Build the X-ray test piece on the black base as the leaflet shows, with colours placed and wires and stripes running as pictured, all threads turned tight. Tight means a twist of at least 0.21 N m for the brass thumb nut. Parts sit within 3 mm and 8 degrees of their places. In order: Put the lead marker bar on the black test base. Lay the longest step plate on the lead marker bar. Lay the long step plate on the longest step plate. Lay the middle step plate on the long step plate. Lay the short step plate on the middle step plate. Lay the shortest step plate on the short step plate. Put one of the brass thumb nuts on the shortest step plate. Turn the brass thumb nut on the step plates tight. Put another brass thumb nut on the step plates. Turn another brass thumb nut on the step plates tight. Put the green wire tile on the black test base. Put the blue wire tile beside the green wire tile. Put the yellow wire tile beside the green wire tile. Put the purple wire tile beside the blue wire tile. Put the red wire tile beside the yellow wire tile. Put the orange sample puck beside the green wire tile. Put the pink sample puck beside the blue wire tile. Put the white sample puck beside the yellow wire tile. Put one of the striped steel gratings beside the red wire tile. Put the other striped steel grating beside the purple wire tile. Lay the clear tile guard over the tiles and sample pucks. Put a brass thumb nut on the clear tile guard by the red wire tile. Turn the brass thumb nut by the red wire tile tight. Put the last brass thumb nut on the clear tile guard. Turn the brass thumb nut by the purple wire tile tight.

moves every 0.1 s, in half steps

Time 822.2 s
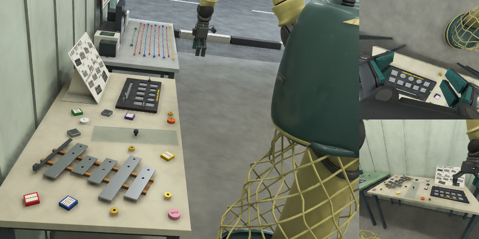C529 R545639692500600500510500401112e567476638

hold
B502500504
B509500515
R498500497 B518500529
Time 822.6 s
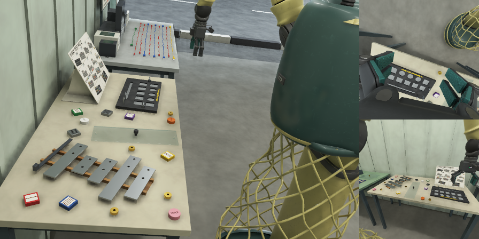C529 R538638689499600500513500401112e563476636

R489502495 B525501543
R488500493 B532502556
B538502563
B542503568
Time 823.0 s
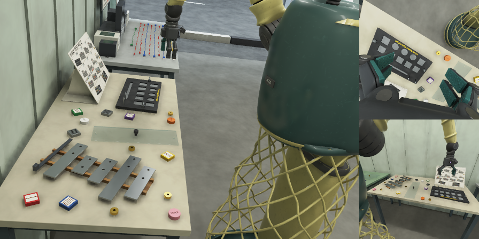C529 R498639663500600500530500405112e535476618

R502498496 B543503573
B543503571
B541503567
B537502561
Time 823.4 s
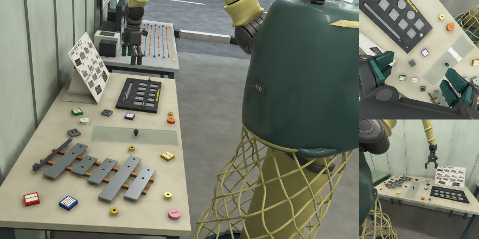C529 R457639622500600500550500413112e503476585

B532502550
B524501539
B515501525
R507498507 B507500511
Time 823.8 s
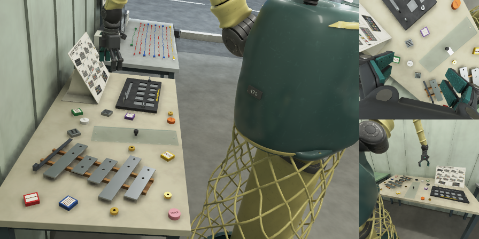C529 R440639599500600500558500419112e487476564

B502500497
R506498505 B500500485
B499500474
R501500502 B499500463
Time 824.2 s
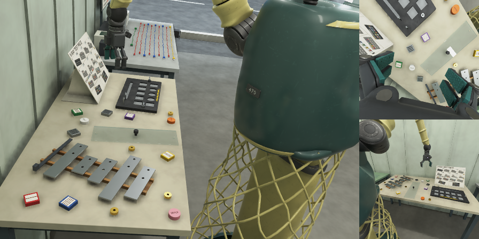C529 R445639608500600500555500416112e489476570

B500500452
B500500443
R504498502 B500500436
R503498501 B500500430
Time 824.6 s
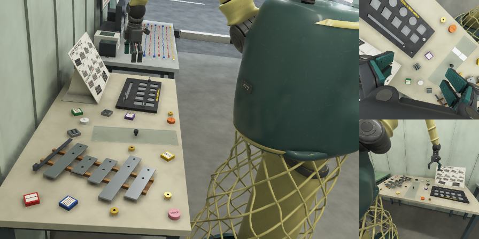C529 R465639639500600500538500407112e499476590

R502498499 B500500425
B500500422
B500500420
B500500421
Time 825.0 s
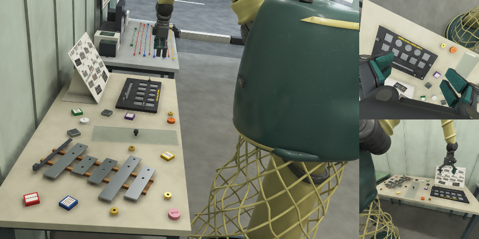C529 R497639672500600500515500401112e518476616

R502498499 B500500423
B500500427
B500500432
B500500439
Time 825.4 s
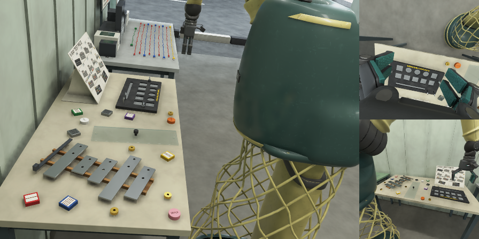C529 R532639694500600500494500400112e542476636

B500500447
R498498497 B500500457
R497498495 B500500467
B500500478
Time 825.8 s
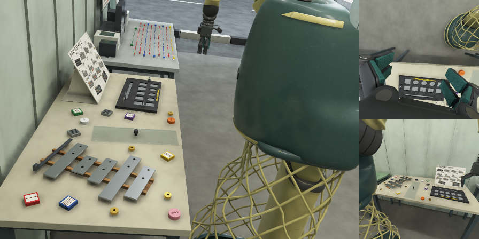C529 R552639703500600500482500402112e558476645

R496500498 B500500489
R496500498
hold
hold
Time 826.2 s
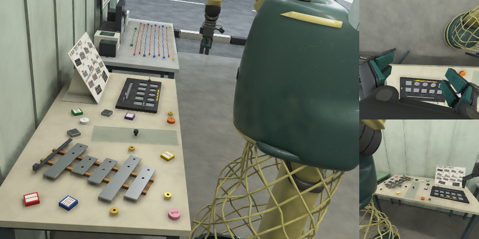C529 R555639704500600500480500402112e561476646

hold
R492502488500502500500
R481504476500506500496
R465508456500510500500
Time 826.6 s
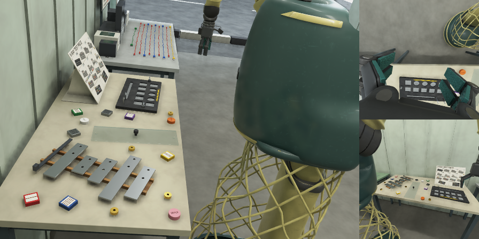C529 R552640701500600500478500403108e559476645

R453512438500514500496
R442516423500518500500
R435518416500520500496
R434520414500520500500e442506447
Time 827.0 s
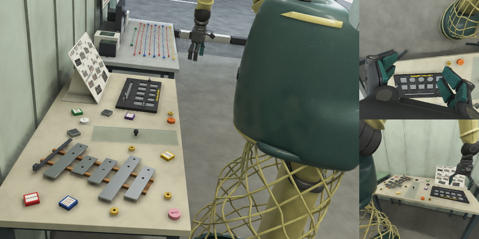C529 R539644684500600500464500407101e549477636

R434520414500520500497e444508446
R434520414498520501500e448510446
R434520414499520503496e450510445
R432520415499520503500e450512442
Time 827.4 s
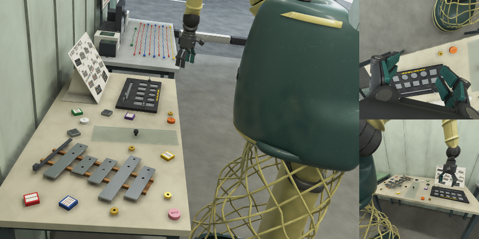C529 R525648665500600501450501413094e536479623

R431518414498520501497e453512438
R431518414498520501500e452516434
R431518414500520500496
R432520415500520500500
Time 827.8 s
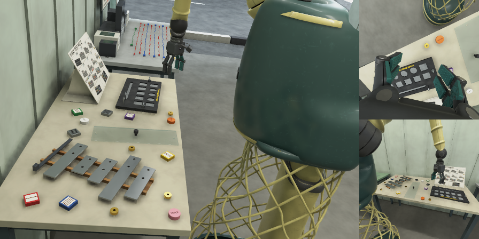C529 R512652649501600501439501421086e524483606

R431520414499518503497
R431520414499518503500
R432520415498520501496e461528408
R432520415498520501500e463532400
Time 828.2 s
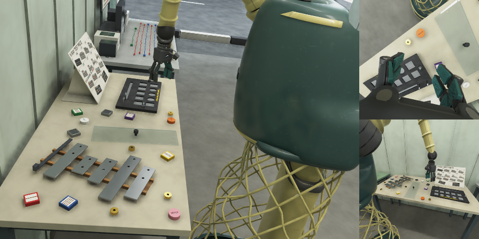C529 R498657631501600501428501431079e514489586

R431518414498520501497e472532406
R431518414498520501500e482524432
R432520415499520503497e491516458
R433520417499520503500e491514470
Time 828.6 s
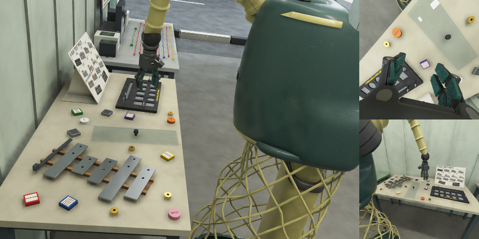C529 R482662609500600501417501444073e509495568

R437518422498518501500e491514477
R459510451498510501500e497502514
R486504483e505488550
R500498500e508482565
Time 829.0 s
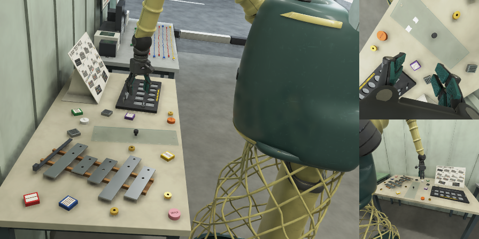C529 R474664600500600501414500450073e509496568

Re507486560
R500498500500500500500e507488556
R499500498e506492552
R500500500e506494544
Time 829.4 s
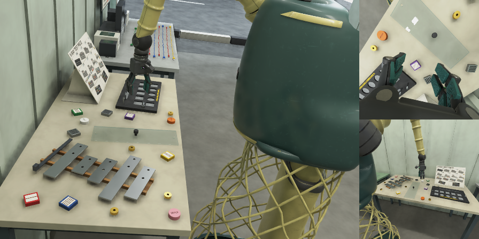C529 R474664601500600500414500450073e510493580

Re506496540
Re506496537
Re506498537
R498500497500500500496e505498535
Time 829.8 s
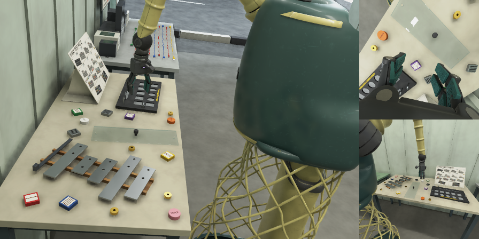C529 R475664601500600500414500450072e511493588

R479506473500506500500e492508503
R454514440500516500496e478522457
R436520418500520500500e471532425
R430520412500520500496e472536417
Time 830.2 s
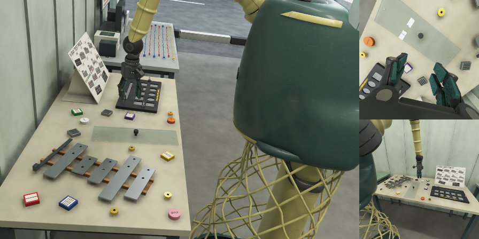C529 R464667588500600500408500460062e508497581

R432520411500520500500e475538418
R434520414498520501497e478538418
R433520417498520501500e480540421
R432520415501520502500e481540438
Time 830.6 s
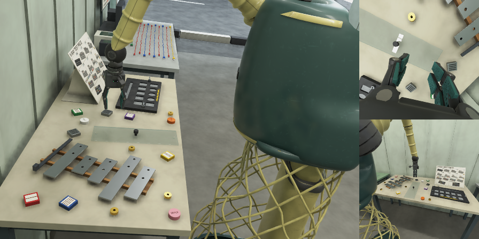C529 R450672569501600500403501474058e503505563

R451514436501514502500e486528480
R482506474e493508525
Re495498549
Re496496554
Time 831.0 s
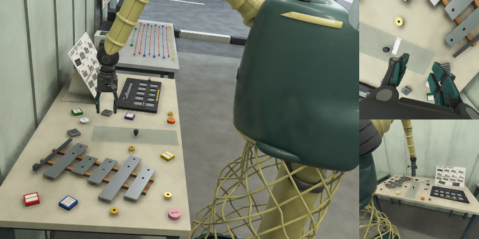C529 R446673564500600501402500478058e500509564

R500500500e495498552
Re495500549
Re497502548
R502500503e498504550
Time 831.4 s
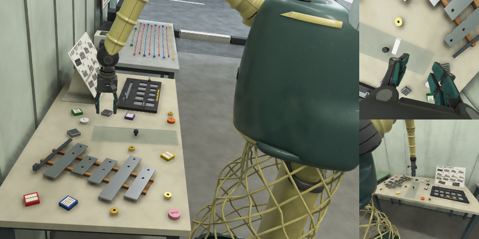C529 R445673563500600501402500478058e499509574

Re498504550
Re497506553
Re497508553
R492502488500504500496e494514538
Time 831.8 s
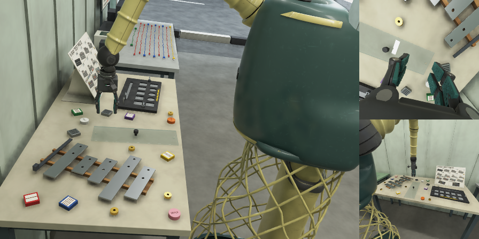C529 R445673563500600501402500479058e499510585

R467510459500510500500e484530501
R443518428500516500495e473544465
R433522413500520500500
R431522409500520500496
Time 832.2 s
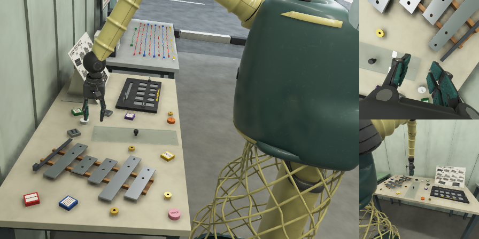C529 R433677548500600501400500491048e494518580

R433520413498520501500
R433520417498520501497
R433520417499520503500e480562439
R433522413501520502496e482568449
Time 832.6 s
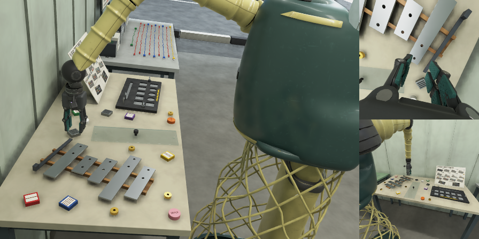C529 R419682530501600500400501506040e489531566

R433522410499520503500e479578466
R433522413498520501497e478590481
R435520419498520501500e479596483
R439522425499518503500e485594471
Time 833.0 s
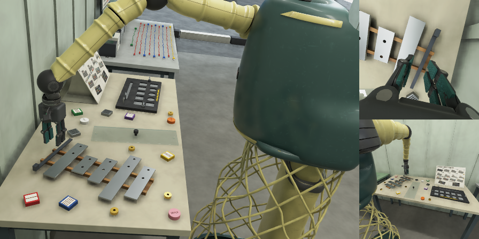C529 R405686511501600500402501521036e485550560

R451524439499514503500e490586475
R465524456499512503500e494572480
R480520478e498544487
R492514491e498524489
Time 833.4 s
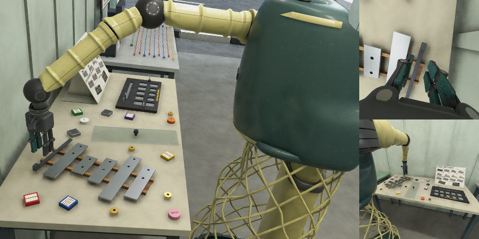C529 R398691503501600500404501528036e483566556

R496506498501500502500e501508494
hold
hold
hold
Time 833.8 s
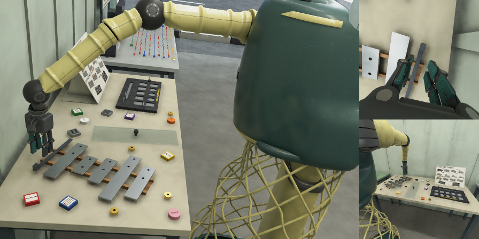C529 R398691503500600501404500528036e484567555

hold
hold
hold
hold
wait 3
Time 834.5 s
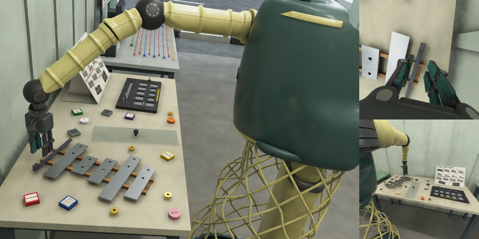C529 R398691503500600501404500528036e484567555

R503516498
R506532498
R506546498
R503546501498500501500
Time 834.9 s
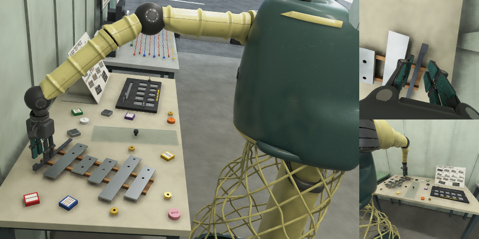C529 R399699503500600500404500528036e484572554

R503540501
R498524501
R500512500
R502506499
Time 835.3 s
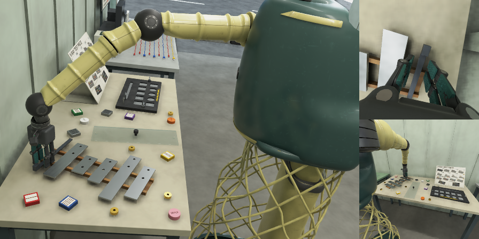C529 R399704503500600500404500528036e484577553

hold
hold
R501498502500500500464
hold
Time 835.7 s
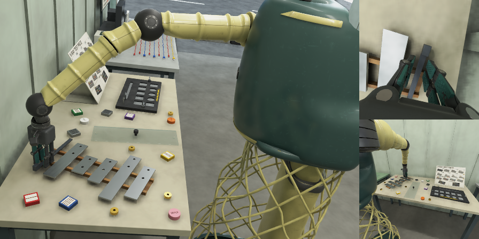C529 R399704503500600500404500528020e484577553

hold
hold
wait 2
R500490500
R500476500
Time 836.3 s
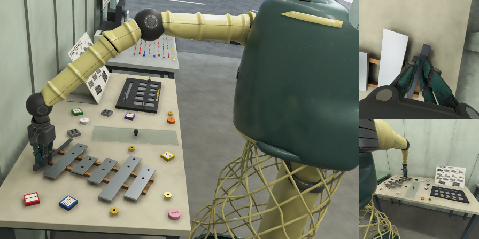C529 R399703503500600500404500528014e484576553

R501452504500498500500e497460517
R503436512502494499500
R508428533502484499500
R515432553500474500500
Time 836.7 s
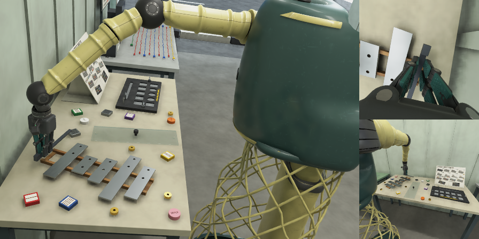C529 R400692506500600500402500522014e483564558

R522452577499464498500
R527474593501454497500e499450588
R530490603501450497500e501464597
R530498608499450498500e503470597
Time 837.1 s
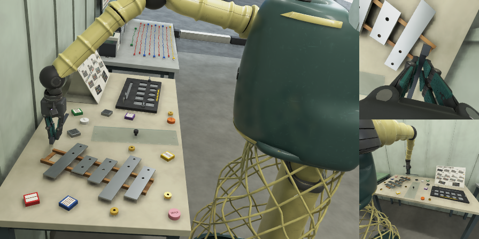C529 R405685525500600500400500490014e483552576

R530498611500448500500e509474601
R531498612502448499500e511482601
R533498611502450499500e515484599
R531498609500450500500e519486598
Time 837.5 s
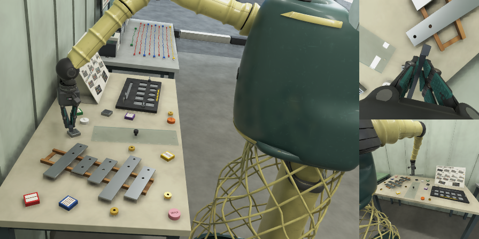C529 R411685549500600499412499453014e486547598

R530498608500448500500e523490598
R530498608500448500500e528492597
R530498608500450500500e530498596
R530498608500450500500e534500596
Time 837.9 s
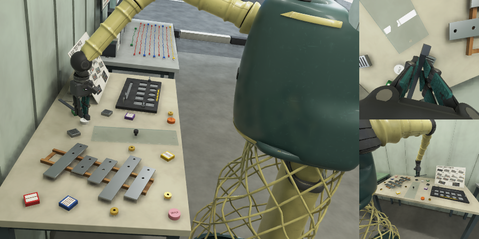C529 R417685573500600498437498422014e492545621

R532498607500448500500e537502593
R530498608501448502500e541504591
R530498608501448502500e544508589
R532498607500450500500e547510586
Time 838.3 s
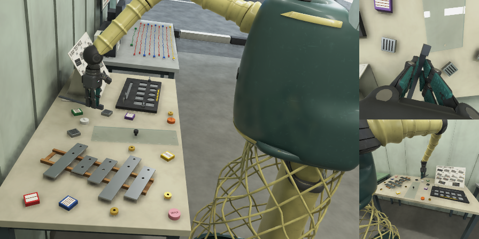C529 R423685593500600498467498406014e501546641

R530498608500450500500e548510581
R529498606501448502500e553512580
R529498606501448502500e556514578
R532498607501448502500e558514574
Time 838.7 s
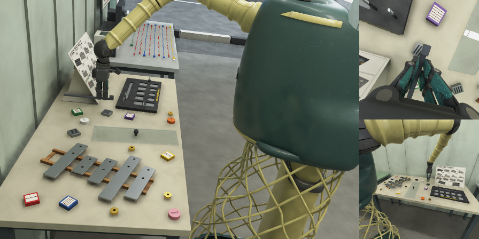C529 R430685620500600498511498401014e513549659

R530498608499450503500e561514572
R530498608499450503500e561518567
R530498608501448502500e563518564
R531498605501448502500e561518557
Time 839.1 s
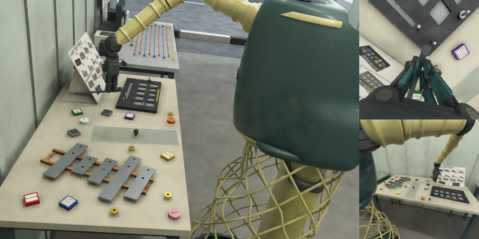C529 R436685644500600498548498413014e526553674

R531498605499448503500e561516553
R530498608499448503500e562522552
R530496608501450502500e562522547
R530496608501450502500
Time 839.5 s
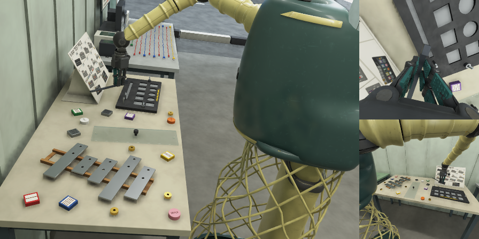C529 R443685667500600497578498438014e540558685

R529496606499448503500
R531498605498448501500e550526534
R530500603501450502500e545530530
R528504597499454503500
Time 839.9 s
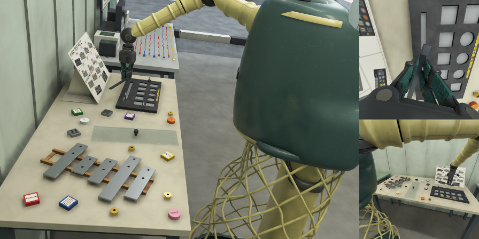C529 R449685691500600497596499472014e550563693

R522514582499460503500
R518524565501468502500
R512534543501478502500
R509538523501488502500
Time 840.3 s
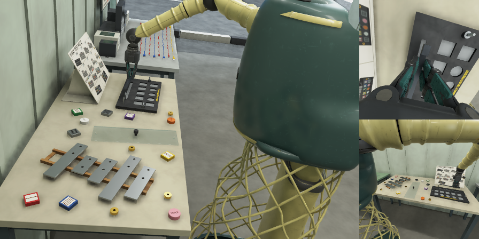C529 R453691706500600496600500497014e554568695

R504528509501494502500
R503518501
R501506497
hold
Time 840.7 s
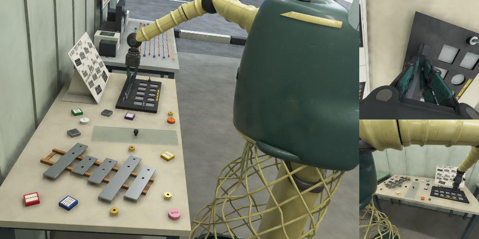C529 R453696707500600497600500499014e553571694

hold
hold
R498496497
hold
hold
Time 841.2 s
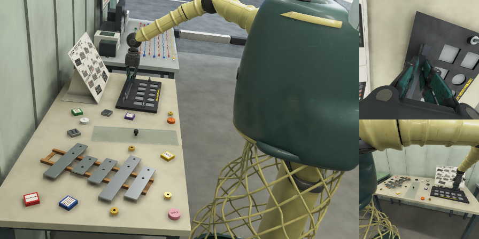C529 R453696707500600497600500499014e552571694

R502496499
hold
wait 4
R502494496
hold
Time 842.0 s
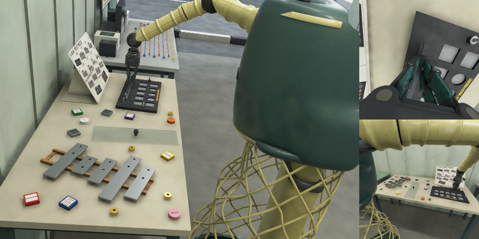C529 R453696707500600497600500499014e553571694

hold
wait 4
R499506496
R497514495497498499500e496516498
R498518497e493518497
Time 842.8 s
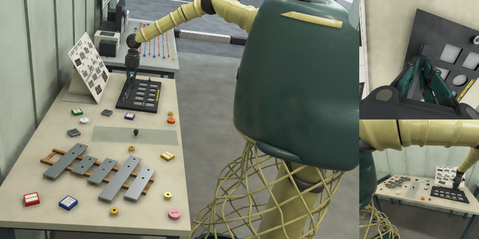C529 R453698706500600496600500500014e552572694

R501518497e496512498
R501512497501500502500e497510499
R501506497
R499500498
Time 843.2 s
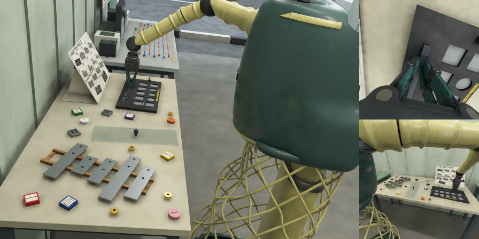C529 R453701706499600497600501500014e551575694

hold
R499498498
R500498500
R502500499500500500500
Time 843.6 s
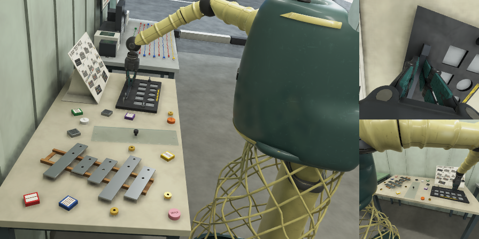C529 R453702707499600497600501500014e551575693

R502500499503500501500
R501498497504500499500
R501498497
R501498497502500499500
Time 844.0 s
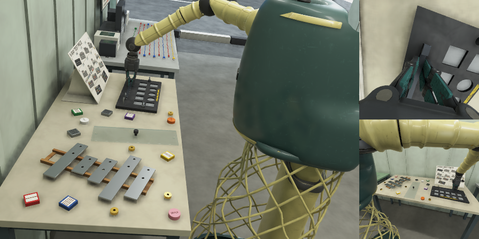C529 R453702706500600499600500500014e550574693

R501498497503500501500
hold
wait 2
R502498499
R502502499502500499510
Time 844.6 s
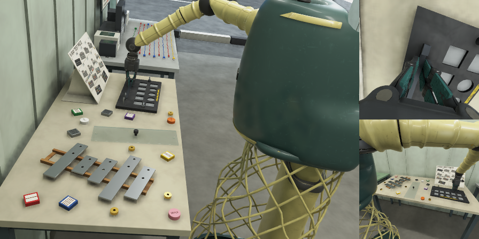C529 R453702706500600500600500500014e550574693

hold
hold
hold
hold
hold
